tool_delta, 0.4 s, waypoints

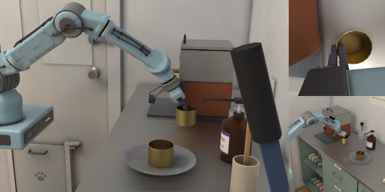R 153 387 1207, 53 85 2, 4 0 -100, 5. Camera 456, 0 28 96, 100 -1 0

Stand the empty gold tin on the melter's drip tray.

R445462440502500497495
